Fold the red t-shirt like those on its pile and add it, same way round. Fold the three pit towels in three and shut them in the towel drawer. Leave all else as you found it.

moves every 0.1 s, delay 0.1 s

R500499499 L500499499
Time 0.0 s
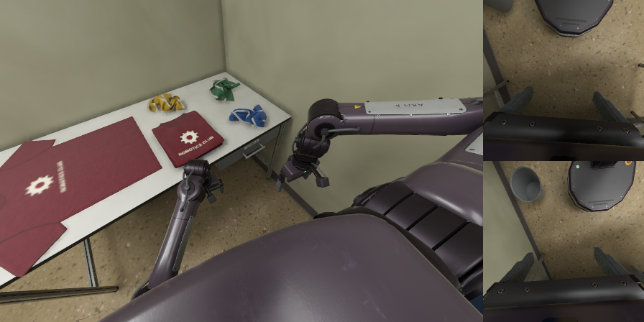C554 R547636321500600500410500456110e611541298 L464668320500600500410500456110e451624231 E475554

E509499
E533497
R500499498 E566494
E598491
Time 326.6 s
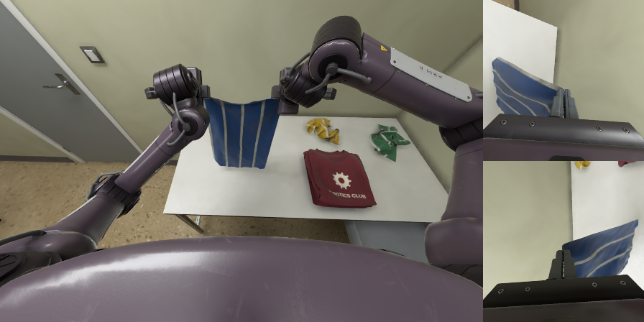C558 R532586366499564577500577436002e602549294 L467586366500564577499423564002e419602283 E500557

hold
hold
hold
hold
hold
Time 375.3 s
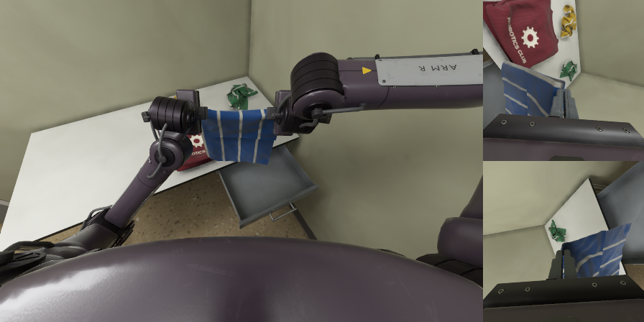C558 R529592353501562578500578438002e598529293 L465592354500561579501421561002e415613264 E500557

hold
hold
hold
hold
R502503500500498500500 L504502495501498498500
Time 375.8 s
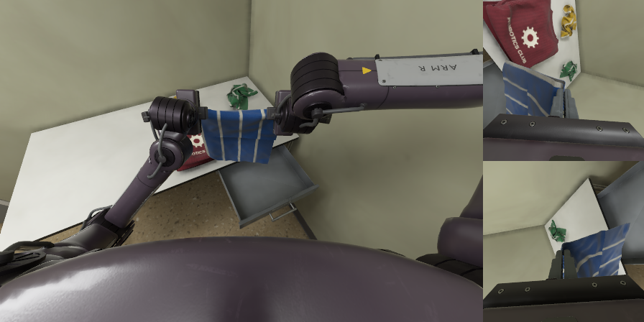C558 R529592353501562578500578438002e598529293 L466592354500561579501421561002e415613264 E500557

R505506502500495500500 L508506492501496495500
R507507502500495500500 L509507491501495495500
R507506502500495500500 L510507491501495495500
R506506502500494500500 L509506492501495494500
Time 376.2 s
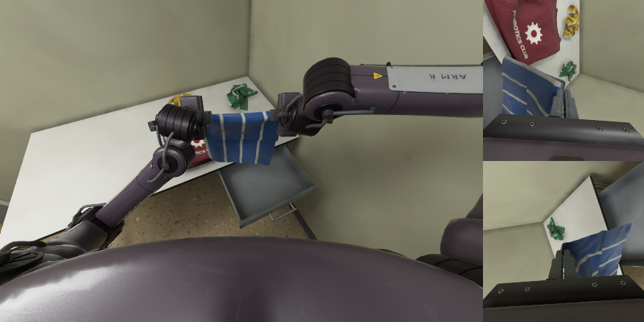C558 R531595355495562578504578438002e605533289 L469595351499560580490420560002e407608266 E500557

R506507503500494500500 L508507491500496494500
R506507503500495500500 L509507491500496494500
R506507502499495500500 L509507491501495495500
R505506502499495501500 L508507491501495495500
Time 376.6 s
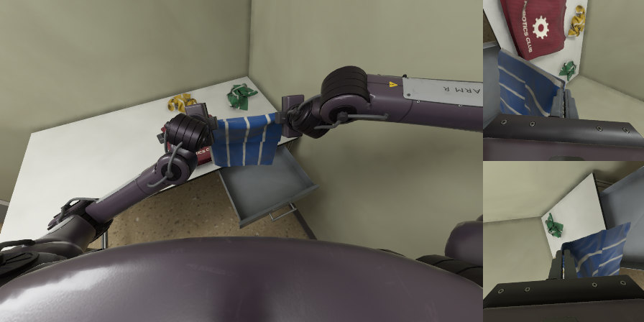C558 R534599357489563577510578438002e612537283 L473598348498559580479421558002e402602269 E500557

R505506502500495501500 L508507491501495494500
R506507502500494500500 L509507491501495494500
R506507502500494500500 L509507491500495495500
R506506503500495500500 L509507491500496494500
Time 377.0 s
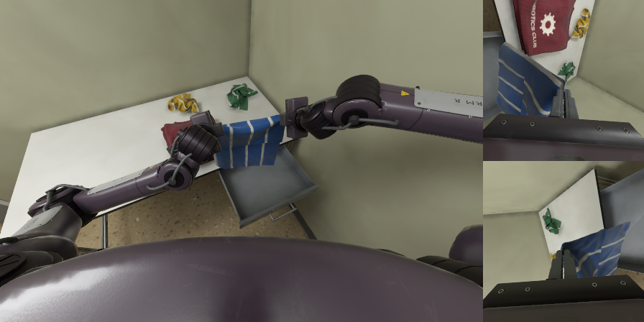C558 R536602358483563576514577438002e617540279 L476601345497558581469422555002e399596273 E500557

R506506503500495500500 L508507491501496494500
R505507502500495500500 L508507491501495494500
R505507502500495500500 L508507491501495494500
R506507502500494500500 L508508490500495494500
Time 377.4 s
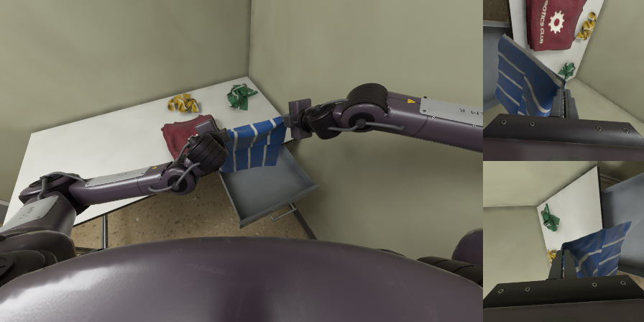C558 R539605360478564574519577439002e620543274 L480605342496558582459425551002e397590278 E500557

R506506502500495500500 L508508490500495495500
R506506502500495500500 L509507491501495495500
R506507502500495500500 L508507491501495494500
R505507502500494500500 L508507491500495494500
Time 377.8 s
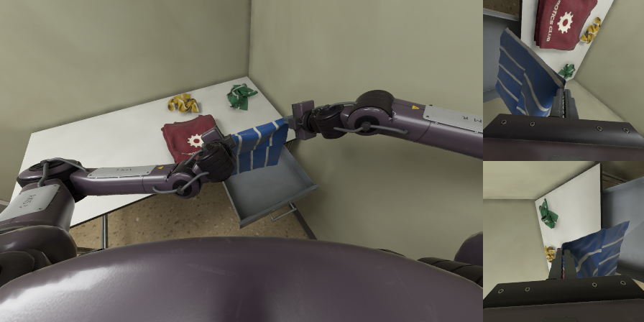C558 R542608362472564572524577441002e623545270 L484608338494557582449428546002e399584284 E500557

R505506502500494500500 L508507491500496495500e508499507
R506507500499496500500 L508508490500497495500e507500506
R507509496499497500500 L508509489500497496500e508500506
R508510492499498499500 L509510488499499497500
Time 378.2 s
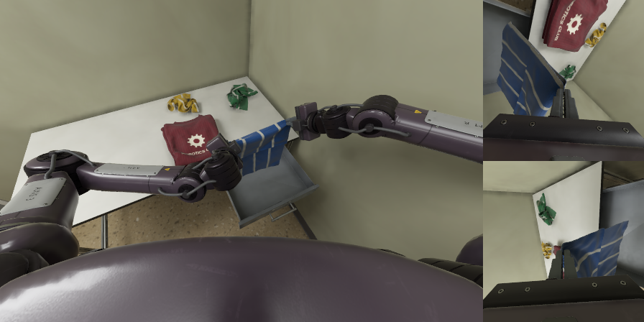C558 R545613362466565568529576442002e625547267 L488612334494557582440432543002e402581288 E500557

R509510489499499499500 L509512487498501498500
R510511487498500499500 L509513487497501498500
R510512486498500499500 L510511487497502499500
R510512487498500499500 L510512487497502499500
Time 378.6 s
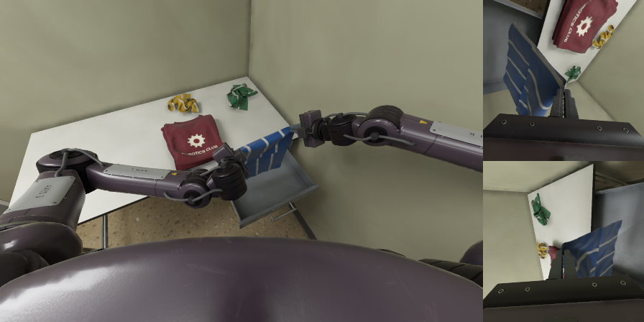C558 R550618357467567566530574440002e627549262 L493618329496561580439436546002e405583290 E500557

R509511488498500499500 L509512487497501498500
R509511488498500499500 L509512487498501498500
R509512487498500499500 L509512486498502499500
R509512487498500499500 L510512487497502499500
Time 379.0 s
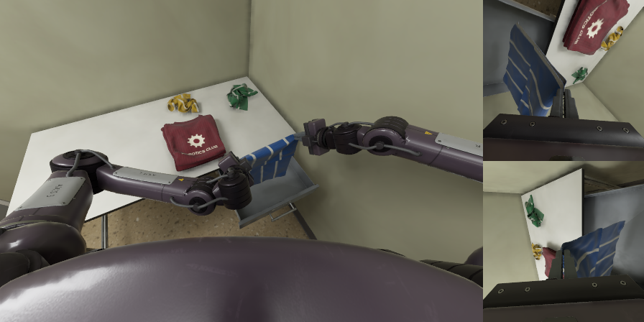C558 R554624352468570564531572438002e628551257 L497623324500563577439438550002e409585291 E500557

R509511487498500499500 L510512487497502498500
R510511487498500499500 L509512487497502498500
R510512487498500499500 L509512487
R509512487498500499500 L509512487498501499500
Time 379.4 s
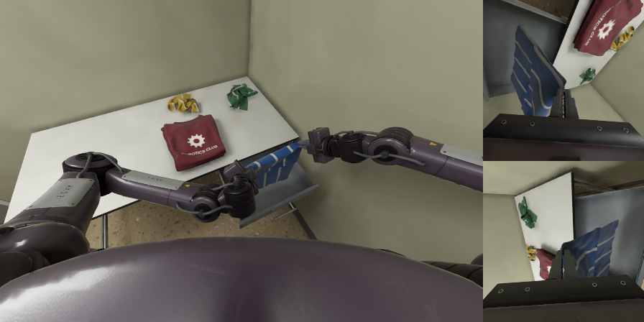C558 R559628348469572562532570436002e629552253 L501628320502566575439442554002e411587291 E500557

R510511487498500498500 L510511487497502498500
R509511487 L510512486497502498500
R509511487498500499500 L509512486497501499500
R509511487498500499500 L509512487497501499500
